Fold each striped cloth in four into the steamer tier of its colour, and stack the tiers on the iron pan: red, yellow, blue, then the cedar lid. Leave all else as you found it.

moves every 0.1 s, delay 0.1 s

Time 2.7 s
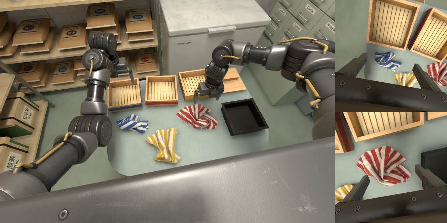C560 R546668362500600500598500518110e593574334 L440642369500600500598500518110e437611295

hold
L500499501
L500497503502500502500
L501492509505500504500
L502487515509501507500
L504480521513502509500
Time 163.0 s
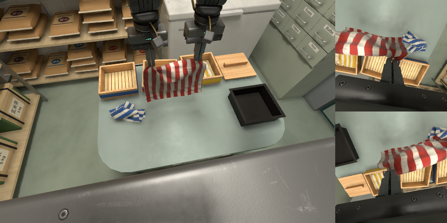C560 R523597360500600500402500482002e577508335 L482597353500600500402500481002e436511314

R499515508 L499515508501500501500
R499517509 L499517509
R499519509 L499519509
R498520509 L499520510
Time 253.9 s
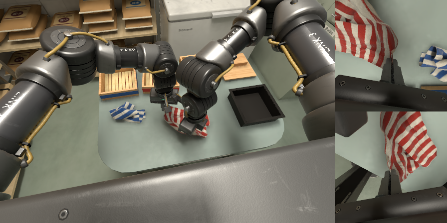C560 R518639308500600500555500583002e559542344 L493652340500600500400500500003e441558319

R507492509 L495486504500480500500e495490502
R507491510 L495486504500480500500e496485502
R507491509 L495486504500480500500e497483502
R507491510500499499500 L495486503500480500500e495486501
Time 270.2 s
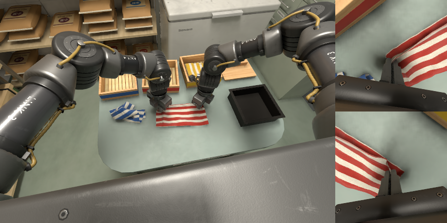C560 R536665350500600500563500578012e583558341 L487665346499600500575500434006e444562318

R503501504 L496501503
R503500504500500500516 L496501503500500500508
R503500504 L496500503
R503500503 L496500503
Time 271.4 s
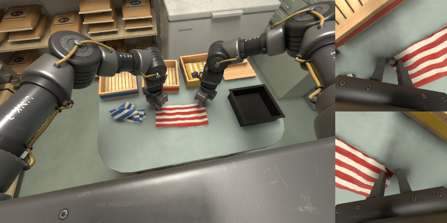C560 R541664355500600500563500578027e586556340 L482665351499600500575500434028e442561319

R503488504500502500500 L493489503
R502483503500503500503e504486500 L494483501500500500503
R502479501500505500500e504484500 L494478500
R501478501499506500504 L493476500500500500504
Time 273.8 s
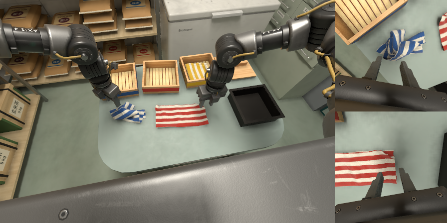C560 R541652344497600500598503521038e595552338 L436641341500600500582500443045e392540312

R500500498
R500500500500501500500
R500500500
hold
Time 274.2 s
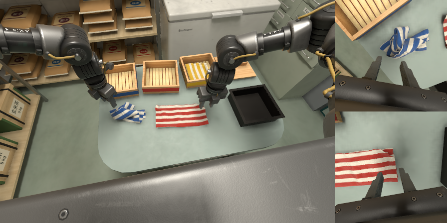C560 R541652343497600500598503518038e595552337 L433641341500600500582500443045e391539311

hold
R500504499
R500509499
R500514498500501500500
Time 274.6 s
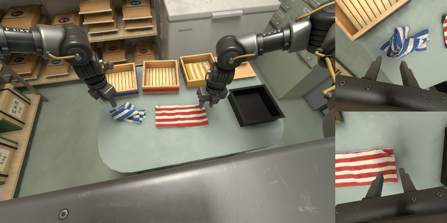C560 R541654343497600499598503518038e595553338 L433641341500600500582500443045e391539311

R501516498500502500500
R501518497500502500500
R500518498500502500500
R500518498
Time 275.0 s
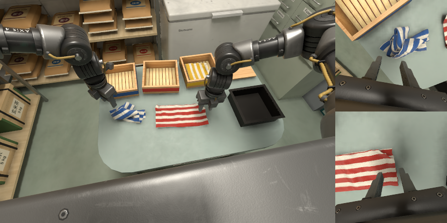C560 R541659342497600499599503516038e595557337 L433641341500600500582500443045e391539311

R500517498500501500500
R500514498500501500500
R500510499
R500506499500501500500
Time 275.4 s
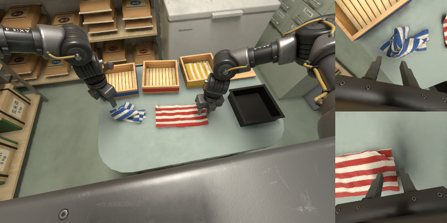C560 R541666342497600499599503514038e593562337 L433641341500600500582500443045e391539311

hold
hold
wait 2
R501501500
R501502500
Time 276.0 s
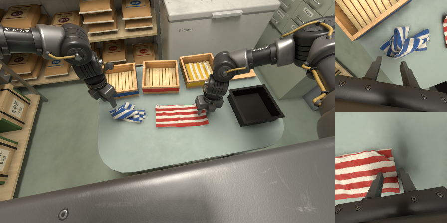C560 R541666342497600499599503514038e593563337 L433641341500600500582500443045e391539311

R500503500
hold
R499502500
R500502500
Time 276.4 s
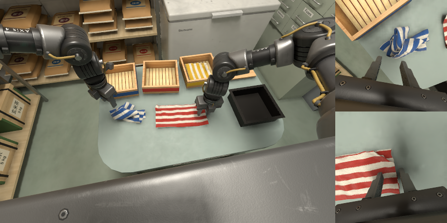C560 R541667342497600499599503514038e593563337 L433641341500600500582500443045e391539311

R500503500
R500503500500500500496
R498503499
R497502499500500500490
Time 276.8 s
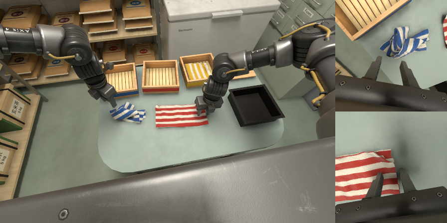C560 R541668342497600499599503514038e593564337 L433641341500600500582500443045e391539311

R496502499
R498502499500500500490 L500500500
R497502499
R498502499500500499497
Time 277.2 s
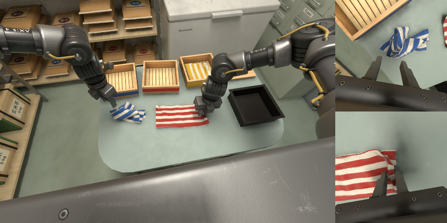C560 R539668342496600499599504514019e593564337 L433641341500600500582500443045e391539311

R497502499
R497502499500500500493
R496502499500500500500
R496502499500500500494
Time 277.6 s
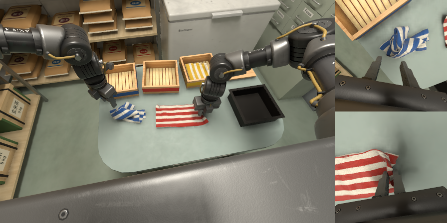C560 R538668341497600500599503514012e591564337 L433641341500600500582500443045e391539311

R496502499500500500494
R497502500500500500495
R497502499500500500495
R497502499500500500495
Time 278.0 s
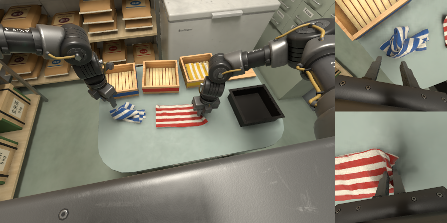C560 R537668341497600500599503514010e590565338 L433641341500600500582500443045e391539311

hold
R499502500
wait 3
R500500500500500500510
R500498500
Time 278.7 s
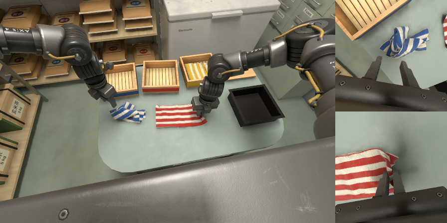C560 R536668341496600500599504514010e590565338 L433641341500600500582500443045e391539311

R499497500
R498496500500501500505
R498497499
R498499499
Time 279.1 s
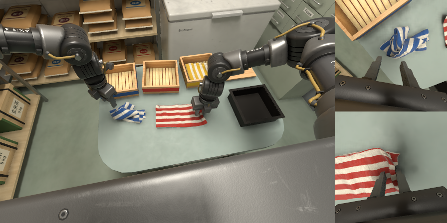C560 R536667341496600500599504513025e590564338 L433641341500600500582500443045e391539311

R498500499
hold
hold
R500500500
hold
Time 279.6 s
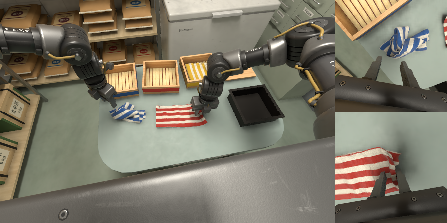C560 R536667341496600500599504513025e589564338 L433641341500600500582500443045e391539311

hold
R500501500
R500502500
R500503500
R500503500
R500503500
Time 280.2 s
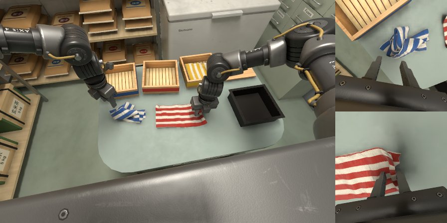C560 R536668341496600500599504513025e589565338 L433641341500600500582500443045e391539311

R500502500
R500502500
R499503500500500500492
R499502500
R498502499500500499490
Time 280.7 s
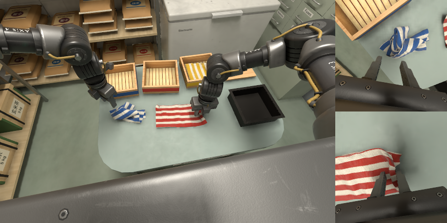C560 R535668341496600500599504513024e589565338 L433641341500600500582500443045e391539311

R497502499
R498502499499500499494
R498502499
R498502500500500500494
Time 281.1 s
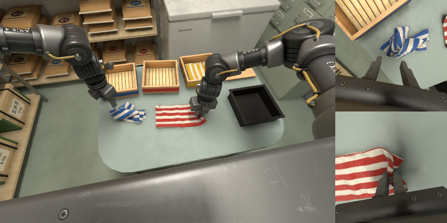C560 R534668341497600499599503513011e588565338 L433641341500600500582500443045e391539311

R497502499500500500494
R497502499500500500495
R497502499500500500495
R497502500500500500495
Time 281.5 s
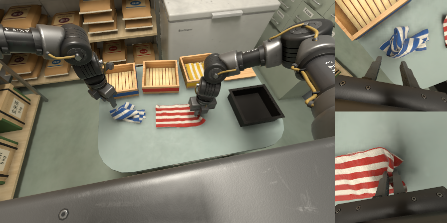C560 R533668341497600499599503513010e587566339 L433641341500600500582500443045e391539311

hold
hold
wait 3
R500500499500500500510
R500499499500500501512
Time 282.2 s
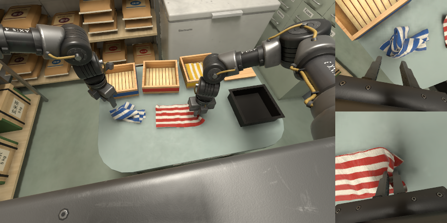C560 R533668341497600500599503513010e586566339 L433641341500600500582500443045e391539311

R500498500
R500497500500500500505
R500493500
R500490500
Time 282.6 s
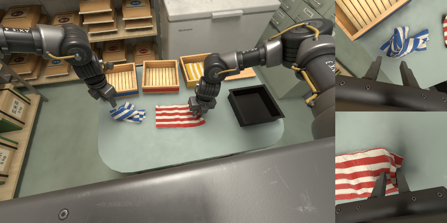C560 R533667340497600499599503513024e587565339 L433641341500600500582500443045e391539311

R500486500
R500483500
R500482500
R500484500
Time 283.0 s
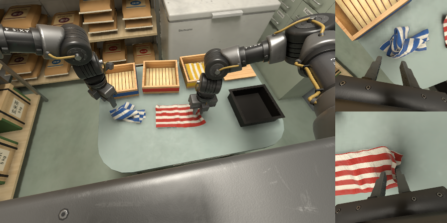C560 R533661341497600500599503513024e588561339 L433641341500600500582500443045e391539311

R500490499
hold
hold
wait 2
R505500501500500500510
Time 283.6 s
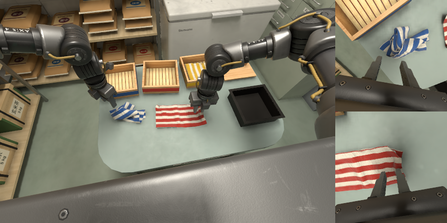C560 R533658340497600500599503513024e588559339 L433641341500600500582500443045e391539311

R509501501500500500516
R512504501
R511507501
R508511501
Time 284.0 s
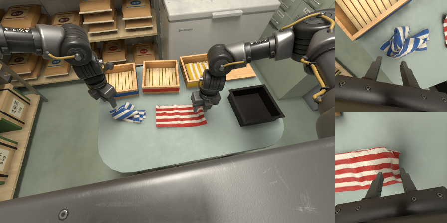C560 R536659341497600499599503513040e592560338 L433641341500600500582500443045e391539311

R503513501
R501514500
R500513500
R500510500
